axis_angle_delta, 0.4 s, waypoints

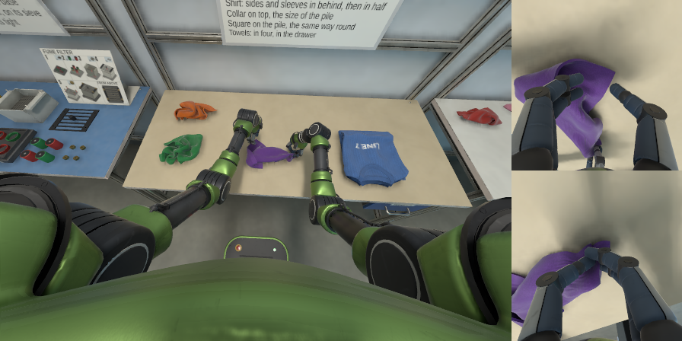R 629 -188 832, 0 0 -100, -51 -86 0, 0, tips 0 -10 141, 12 -8 142, -12 5 146. L 701 39 862, 0 0 -100, 93 -38 0, 38, tips 0 28 146, 12 -27 146, -12 -27 146. Base. Head 3 63. Camera 98 2 1645, 45 2 -89, 5 -100 0

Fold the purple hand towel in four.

right position: 0.0 0.0 0.0; thumb: 0.0 2.2 -1.3; index: 0.0 -1.5 -1.1; middle: 0.0 -2.5 -1.5
left position: -0.3 0.2 -2.9; rotation: 0.03 0.04 -1.00 2.6; gripper: 3.8; thumb: 0.0 0.0 0.0; index: 0.0 0.0 0.0; middle: 0.0 0.0 0.0
base: 0.0 0.0 0.0
